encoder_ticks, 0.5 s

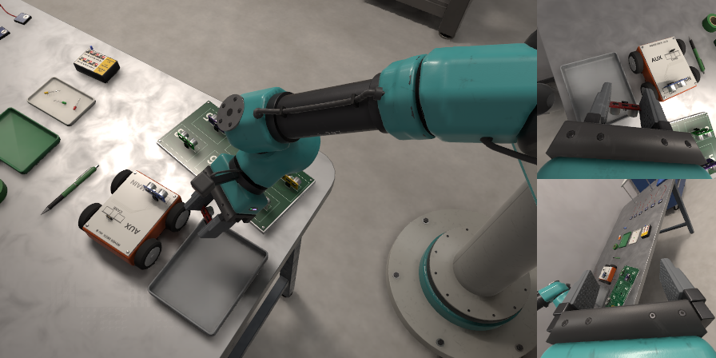R joints 24 15 135 151 50 29, 548 -321 280, 98 6 -20, -7 -83 -56, 94. L joints -12 54 79 88 -39 102, 789 129 116, 69 29 -66, 41 -91 3, 44. Camera 706 460 783, -3 -51 -86, -100 6 0
2318,2213,3586,3761,2622,2376,94,1914,2666,2948,3053,1602,3214,44

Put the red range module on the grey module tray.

2318,2213,3586,3762,2622,2375,94,1971,2705,2969,2756,1647,3405,34
